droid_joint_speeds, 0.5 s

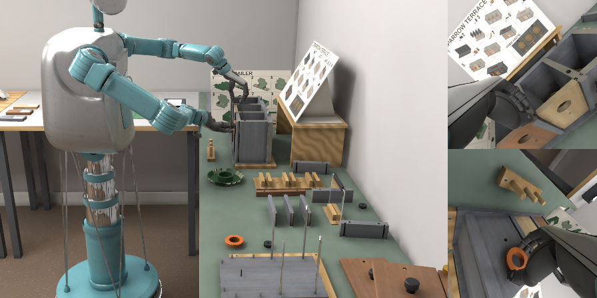R joints 62 11 -96 89 -14 -48 -26, 549 76 149, 100 -1 -7, -3 87 -50, 48, tips 16 15 124, 24 78 125, 7 77 125. L joints 78 50 -78 95 52 -65 50, 579 262 212, 0 0 -100, -100 0 0, 14, tips 15 -32 125, 24 -61 125, 7 -61 125. Torso joints 381. Base. Camera 420 -1833 788, 4 93 -36, 100 -4 2

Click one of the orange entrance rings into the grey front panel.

[0.00, -0.01, 0.00, -0.03, 0.01, 0.02, 0.00, 0.66, 0.001, 0.020, -0.009, 0.000, -0.011, -0.002, -0.001, -0.006, -0.002, -0.04, -0.01, -0.01, -0.03, -0.03, 0.04, 0.01, 0.86, 0.000, 0.000, 0.000, 0.000, 0.000, 0.000, 0.000, 0.000, 0.000, 0.000, 0.000, 0.000, 0.000]
